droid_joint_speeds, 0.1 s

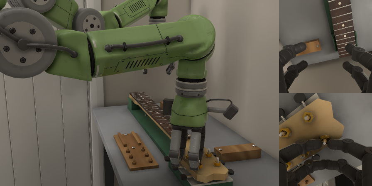R joints -13 -38 71 62 141 117 -86, 395 -121 914, -1 0 -100, -51 -86 0, 7, tips 19 -12 131, 18 11 131, -18 5 129, -18 -5 129. L joints 28 3 45 65 119 149 76, 482 413 1014, 0 0 -100, -97 26 0, 66, tips 19 41 146, 18 -41 146, -18 -41 146, -18 41 146. Torso joints 846. Base. Camera 159 -706 1222, 22 94 -24, 97 -23 0

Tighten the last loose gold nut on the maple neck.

[0.00, 0.00, 0.00, 0.00, 0.00, 0.00, 0.00, 1.00, 0.002, -0.062, 0.047, 0.000, 0.086, 0.077, 0.000, 0.074, 0.061, 0.000, -0.075, 0.065, 0.00, 0.00, 0.00, 0.00, 0.00, 0.00, 0.00, 0.47, 0.000, 0.000, 0.000, 0.000, 0.000, 0.000, 0.000, 0.000, 0.000, 0.000, 0.000, 0.000, 0.000, 0.000, 0.000, 0.00]
